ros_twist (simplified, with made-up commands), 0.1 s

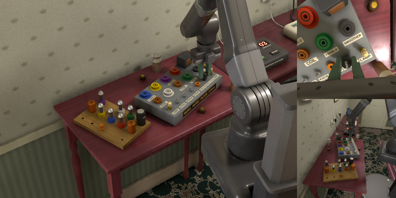R 495 -13 876, 0 0 -100, 18 -98 0, 22. Camera -954 607 2025, 75 -20 -63, -28 -96 -3

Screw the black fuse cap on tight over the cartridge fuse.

twist: {linear: {x: 0.000, y: 0.001, z: 0.000}, angular: {x: 0.00, y: -0.01, z: -2.16}}
gripper: {position: 0.013}
